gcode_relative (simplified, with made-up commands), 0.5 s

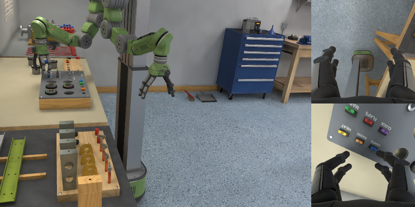R 434 -25 109, 0 1 -100, -35 94 1, 62, tips 18 -40 146, 18 39 146, -18 39 146, -18 -39 146. L 4 633 168, 0 0 -100, 100 -3 0, 126, tips 18 74 147, 18 -74 147, -18 -74 147, -18 74 147. Base. Camera 599 1803 647, -42 -83 -37, -90 42 9

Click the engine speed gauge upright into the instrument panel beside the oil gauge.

T1 G91 G1 X32.4 Y-114.0 Z0.1 A0.0 B0.0 C0.0 S62.6
T2 G91 G1 X0.3 Y0.1 Z-0.1
